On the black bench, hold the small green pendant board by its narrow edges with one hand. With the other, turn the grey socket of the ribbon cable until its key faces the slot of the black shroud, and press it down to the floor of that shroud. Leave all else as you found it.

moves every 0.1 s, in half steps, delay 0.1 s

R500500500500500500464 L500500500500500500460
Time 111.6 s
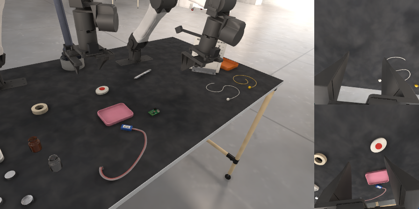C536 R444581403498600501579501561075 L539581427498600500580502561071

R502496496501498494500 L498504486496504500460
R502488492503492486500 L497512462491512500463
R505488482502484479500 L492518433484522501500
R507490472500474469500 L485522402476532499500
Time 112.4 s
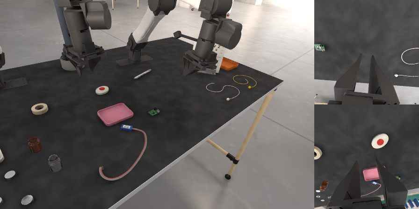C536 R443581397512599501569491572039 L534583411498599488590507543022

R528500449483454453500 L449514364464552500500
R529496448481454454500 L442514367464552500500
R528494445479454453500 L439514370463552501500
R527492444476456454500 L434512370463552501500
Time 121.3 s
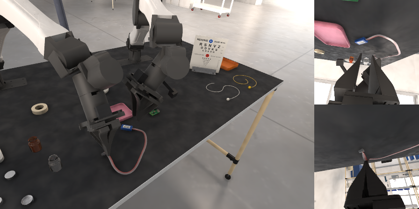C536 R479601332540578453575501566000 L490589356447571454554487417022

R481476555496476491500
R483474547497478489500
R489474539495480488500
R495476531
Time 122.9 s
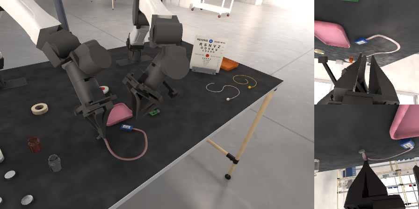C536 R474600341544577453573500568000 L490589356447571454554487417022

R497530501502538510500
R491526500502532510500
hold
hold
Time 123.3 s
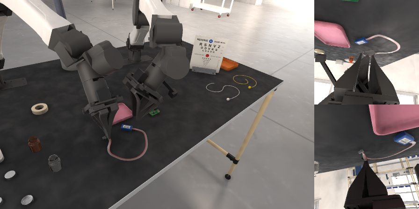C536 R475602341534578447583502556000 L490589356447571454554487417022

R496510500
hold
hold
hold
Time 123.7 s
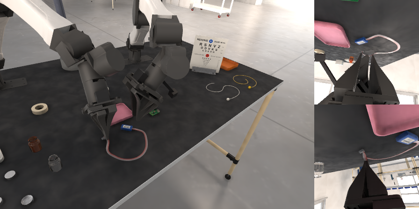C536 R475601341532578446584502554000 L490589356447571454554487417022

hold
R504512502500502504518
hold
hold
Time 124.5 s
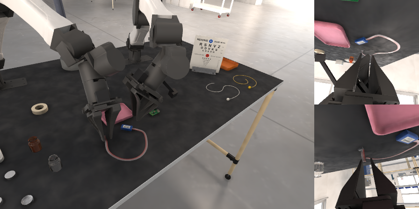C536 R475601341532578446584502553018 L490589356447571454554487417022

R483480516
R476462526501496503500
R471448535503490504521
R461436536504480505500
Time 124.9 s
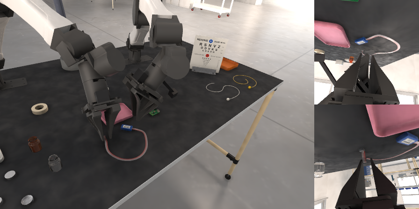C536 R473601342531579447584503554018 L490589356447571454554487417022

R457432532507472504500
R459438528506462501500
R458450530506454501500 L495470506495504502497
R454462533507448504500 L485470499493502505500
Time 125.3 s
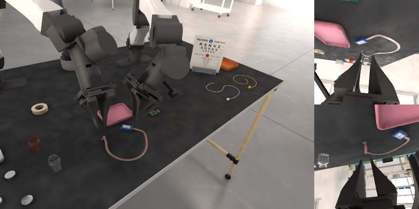C536 R469593346537580452577502563034 L490589356447571454554487417019

R454468533505444503500 L473470491492498507500
R456466534504442500500 L459474483490496511500
R458466539504440497500 L449476476486494513500
R459464540503440495500 L439476471483492516500
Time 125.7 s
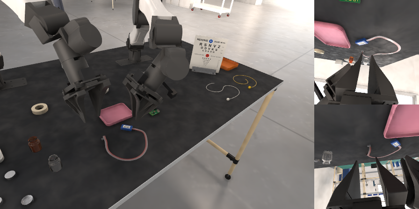C536 R461591350543583464562502579039 L488590356446571454555488418019

R462466539504440493500 L429476463480492517500
R462468539502440492500 L428472461479492519500
R462472539500440491500 L432470456477490518500
R463476542499440488500 L441468452479486514500
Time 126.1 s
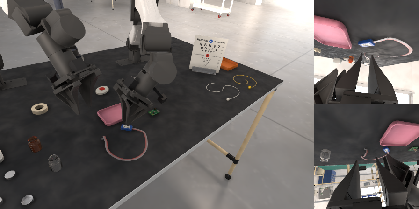C536 R455588356550584478541500591039 L480593353444566450559490420019

R464478540497440487500 L449470454478484511500
R471478535497448487500 L457466458
R480480526497458487500 L467464463481486506500
R491482518
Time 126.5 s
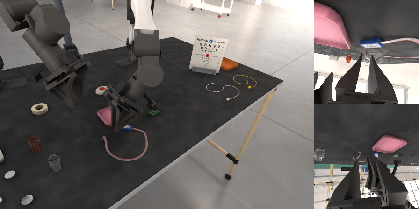C536 R449586361556582490520498598039 L473595349443562446563489423019

R497486510498480490500
hold
hold
L502464492
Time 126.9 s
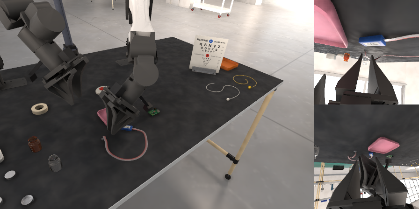C536 R449586362558581494513498599039 L472595347444559442565488425019

hold
L500472496494496499500
L497492496498496499500
L492514498503496499500
L485536499504496500500
L479552496507496499500
L474546485504496500500
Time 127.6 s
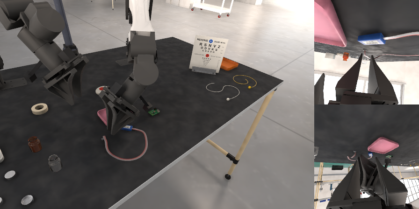C536 R449586362558581495512498599039 L471595347444559442565488425019

L475534474500496500500
L480526469
L488512467496496500500
L495498466
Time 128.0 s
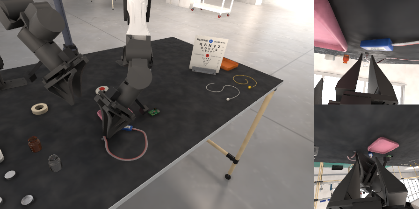C536 R449586362558581495512498599039 L468599346444560443565490425019

L496498473
hold
hold
hold
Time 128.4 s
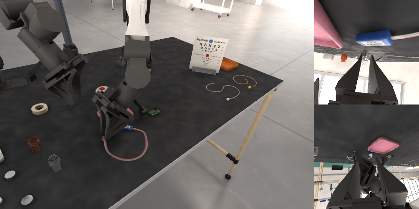C536 R449586362558581495512498599039 L468596344444558441566487426019

L495520493505502496500
L494528499506504492500
L491532500510506489500
L489536508513508489500
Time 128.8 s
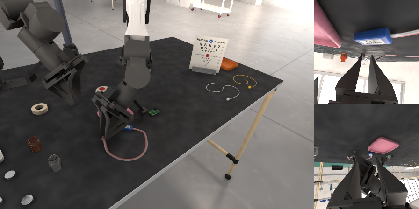C536 R449586362558581495512498599039 L468596343444558441565486425019

hold
L494534508
hold
hold
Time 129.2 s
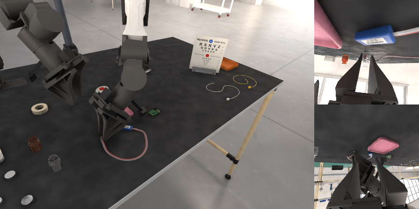C536 R449586362558581495512498599039 L466598344444561444563487423019

hold
hold
hold
L500524500
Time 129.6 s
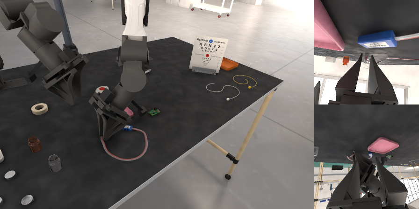C536 R449586362558581495512498599039 L466598344444562445563488423019

L500526500
L500528500505502496500
L502530501
hold
L500530500
hold
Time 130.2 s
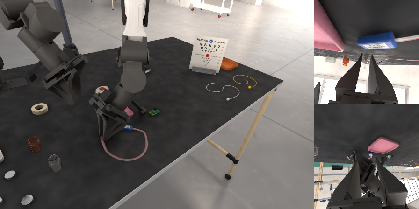C536 R449586362558581495512498599039 L466599344444562445562488423019

hold
hold
L500526500504502497497
L500526500504502497496
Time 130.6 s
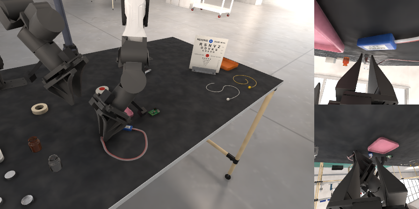C536 R449586362558581495512498599039 L466599344444562445562488423016

L500524500504502497497
hold
L501524498505500496497
hold
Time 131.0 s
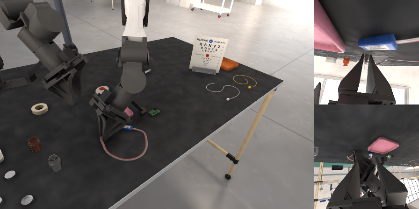C536 R449586362558581495512498599039 L466599344444562445562488423010

L501526498505500496497
hold
hold
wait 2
L503524499504500497496
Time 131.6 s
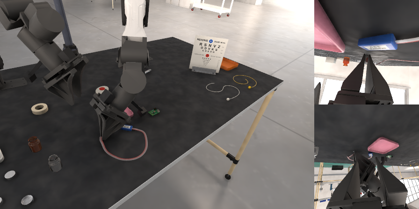C536 R449586362558581495512498599039 L466599344444562445562488423008

hold
hold
L501524498504500497510
hold
L502528501505500496500
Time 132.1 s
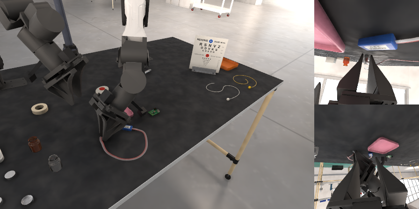C536 R449586362558581495512498599039 L466599344444562445562488423017

L503540508511500492500
L504556518520498488500
L506570528529498483491
L510584537535498480500
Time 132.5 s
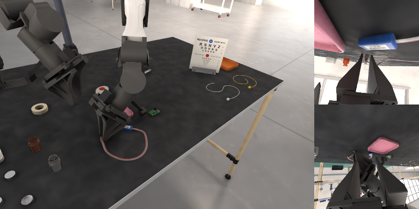C536 R449586362558581495512498599039 L466599344445564446562488423008

L511598548542498479500
L513606558546498476500
L514608561545496478500
hold
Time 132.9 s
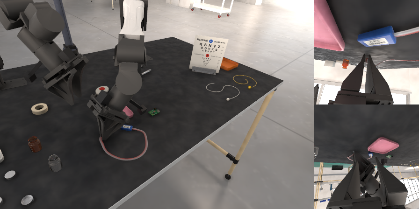C536 R449586362558581495512498599039 L466600344448569449562489422008

hold
L512572547528498490500
L508538529516498495500
L505504512505500498500
L501474498497500501500
L499458497496496498500
L500450500498492495500
L502458505505488491500
L507470513511482488500
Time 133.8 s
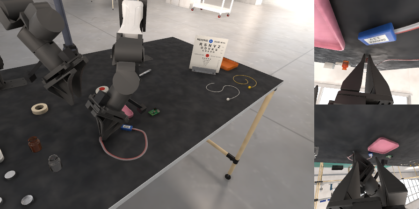C536 R449586362558581495512498599039 L466598344450570449562488423008

L508482515514480485500
L509496518517480484500
L510510521522480484500
L510524523523480485500
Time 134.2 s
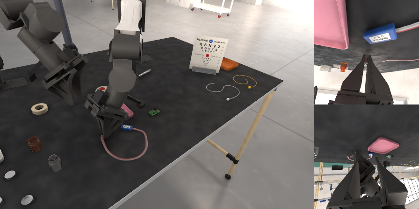C536 R449586362558581495512498599039 L467598346457575450566489426008

L513544522522484489500
L511572526522490491500
L512594538526492493500
L510604546530494495500
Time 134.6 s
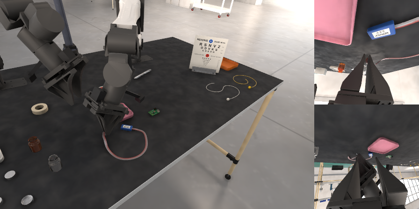C536 R449586362558581495512498599039 L469599346464579451570489429008

L510608555534494495500
L509612561537494494500
L511614562
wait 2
L509606556537496490500
L509602552538496488500
L511596548538498483500
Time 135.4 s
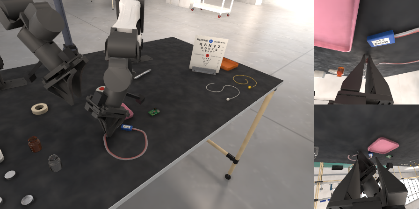C536 R449586362558581495512498599039 L469600347464580452570489429008

L511592544540498480500
L511590544
hold
L512592547532498485497
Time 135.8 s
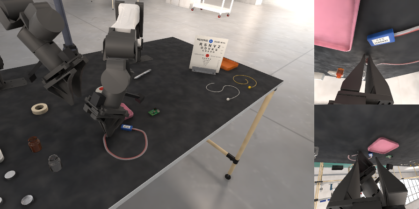C536 R449586362558581495512498599039 L469600347467583455570490429008

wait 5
L509562534522500493500
L509536522513500496500
L504510509505500498500
L504486497497500501500
L505470496494500504500
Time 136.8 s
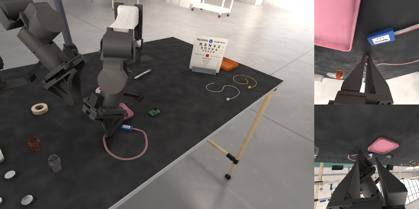C536 R448586362558581495512498599039 L469600347468584455570489430008

L511454497487500507500
L523436498483500511500
L542418501478502516500
L574402504473500518500
R504490500498496495500 L602396503469498518500
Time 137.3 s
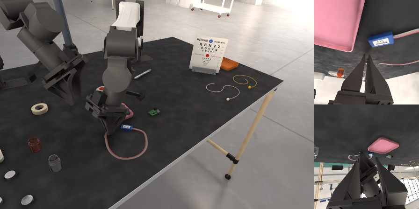C536 R448586362558581495512498599039 L473597349465582454572491431008

R520494506499490497500 L622396511465498516500
R541498512503482499500 L626406522468500515500
R568500517504470497500 L623424536
R596502520505458498500 L613444547481508506500
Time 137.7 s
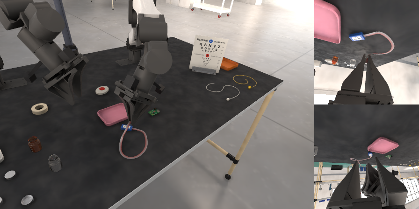C536 R451585362559581497509498600039 L493587352464574444576489436008

R609506529506450496500 L611466550488510501500
R610510536506444496500 L612484553495512497500
R605514540507442495500 L611500564502512496500
R602520543506440492500 L609508572508512497500
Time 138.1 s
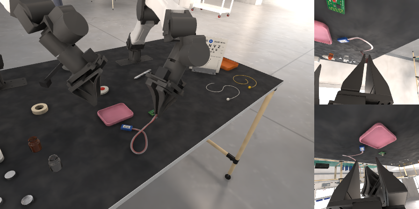C536 R468585364561579509489497599039 L511586359464573442576487436008

R597524547506440492500 L609506576508512497500
R595530551507440490500 L600512581
R592532554507440490500 L580520577511512501500
R586536555507440490500 L552522565
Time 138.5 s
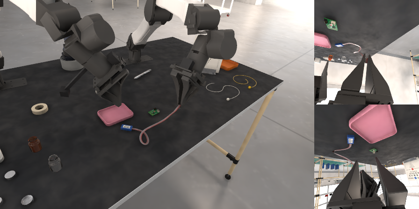C536 R482587369561576525465497594039 L529584369467575443575485436008

R578542554509444491500 L526518542
R571548550509448491500
R559556546507452495500 L495510506502510505500
R551560542507456495500
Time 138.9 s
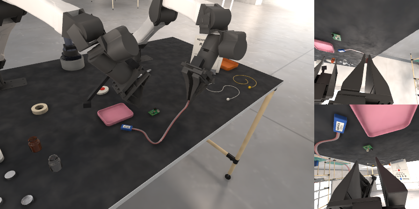C536 R496593374557571540444499583039 L533584375465577446573487434008

R536558539507464499500
R525546535507470499500
R512534529
R503522524504484500500
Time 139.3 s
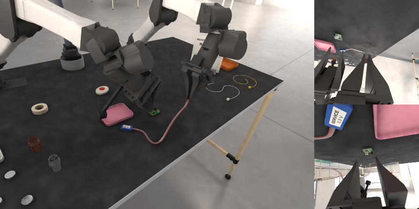C536 R501597376554570547435499576039 L533584375465577446573487433008

L493514496
hold
hold
R498536513503502508500
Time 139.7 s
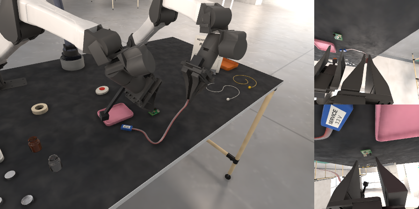C536 R501597377554569548433500574039 L533584375465577446573487433008

R502550510502508510500
R508562511501514512500
R511572513500516513500
R510574512501516516500
R505566512501514516500
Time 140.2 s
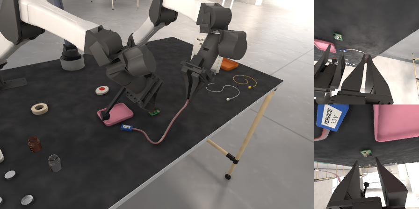C536 R502599378554570546436499577039 L533584375465577446573487433008

R503556508502510514500
R502544505501508512500
hold
hold
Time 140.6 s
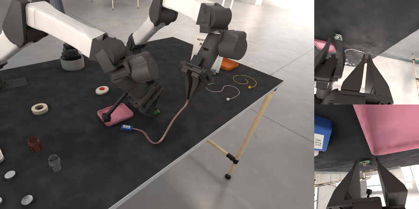C536 R502604379552572545439495579039 L533584375465577446573487433008

hold
hold
R505528503
R510526503498502504500
R512526504
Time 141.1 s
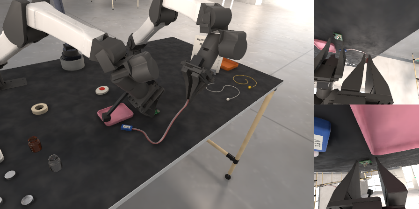C536 R502604379553572545440495580039 L533584375465577446573487433008

R511526505
R510526507498502504500
hold
hold
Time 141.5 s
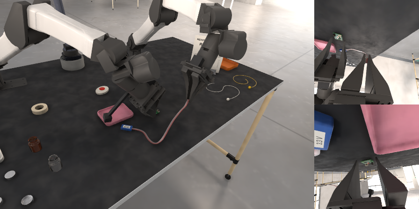C536 R504604378553572544440495580039 L533584375465577446573487433008

hold
R505526507498500504482
hold
R505526507
R504526505499500502495
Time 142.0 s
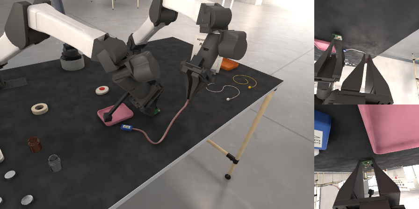C536 R504604379553573544440495580024 L533584375465577446573487433008

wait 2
R505508503497508501500 L497516501503496511500
R505490503496516500500 L502518505508488515500
R506474505494530499500 L501520512513476522500
R503462508494542499500 L499522515518466530500
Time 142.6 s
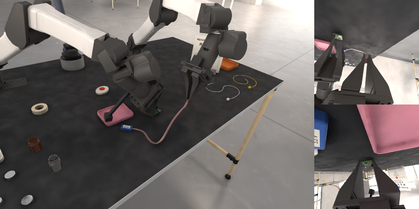C536 R504602378556572542443496582024 L533584375465577446575489435008

R499464511493552501500 L498522521523458534500
R499470511496558500500 L498522526526454538500
R504472506496562498500 L496522525526452541500
R508472502496564494500 L494520524526450541500
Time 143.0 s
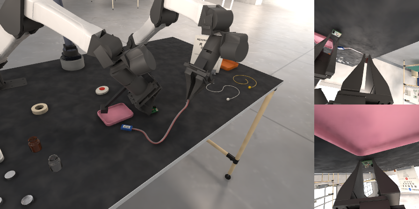C536 R502602381560575526464496593024 L533586379465577447586505450008

R513470497497566492500 L491520522527450543500
R513468497496566491500 L489518521527450543500
R517464497496568491500 L489518521527450543500
R519460498495568488500 L487518520527450543500
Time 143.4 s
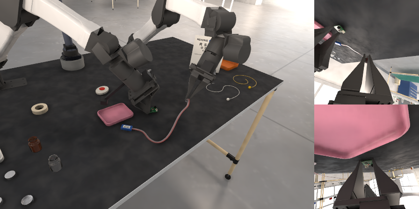C536 R501604382563577511486497599024 L533587381465577447592520467008

R516458499495568488500 L487516520527450543500
R513462497495568488500 L486514518527450543500
R511474497497568492500 L485514517527448543500
R509486496498568495500 L485516517529450544500
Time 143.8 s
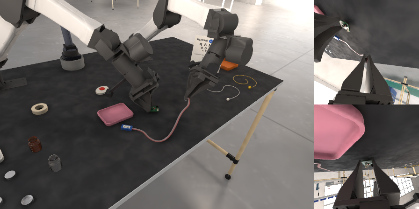C536 R502603383564576490516499599024 L532587383464577448593537491008

R506500496498568499500 L482520518528454541500
R505512496498566504500 L481524519527460539500
R504516497497566505500 L478530520526466536500
R498524499497566505500 L477534522526468536500
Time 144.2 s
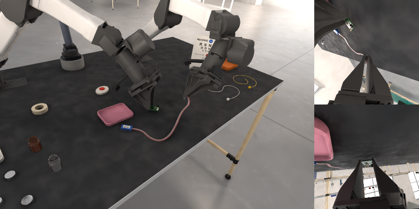C536 R505601383561575474541499591024 L532587385464577448588547510008

R486532502496566507500 L477536524528466537500
R479534502494566508500 L477532522531460541500
R479528501493562505500 L480528521532454543500
R485524499494558504500 L482524518532452543500
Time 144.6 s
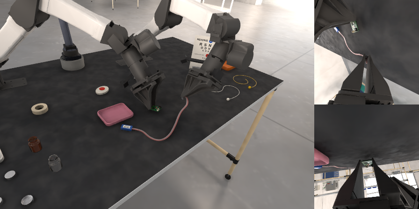C536 R504603384552575460560500580024 L530589386463578450580554525008

R486522497494548504500 L485522512530450542500
R485524494495538504500 L487518507528450541500
R483524494495528504500 L490508502525448540500
R484524496497518505511 L490494497522448536500
